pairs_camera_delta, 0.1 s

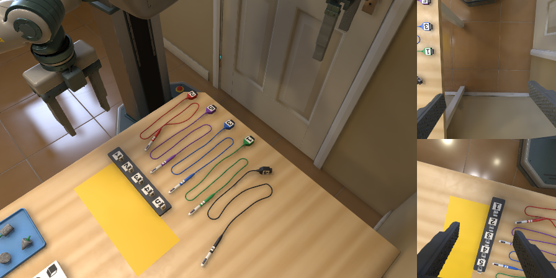R -272 -50 726, 1 57 82, 67 -61 42, 83. L 296 -238 771, 1 57 82, 62 -65 44, 128. Camera 1604, -1 -58 -82

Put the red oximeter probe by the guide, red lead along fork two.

R: position x=+31 y=+3 z=+44 rotation rx=-0.3 ry=+10.8 rz=+15.4 grip=-35 | L: position x=+0 y=+0 z=+0 rotation rx=-0.1 ry=+0.0 rz=+0.0
